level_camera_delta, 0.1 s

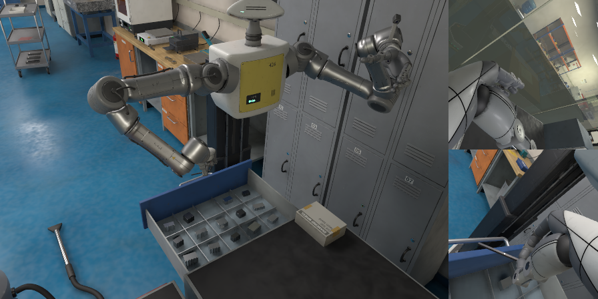R -61 843 1124, 12 99 10, 21 -13 97, 0, tips 19 44 122, 20 58 124, 7 49 68, -11 46 61. L 451 346 947, -79 4 -61, -59 -32 74, 104, tips 9 10 133, 25 -112 135, 7 -113 135, -11 -113 131. Camera 1042, 0 55 84, 100 -1 0

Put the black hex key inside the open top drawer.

R501507483503514513501t501506497i501496498m500500500r500500500 L500500500500500500500
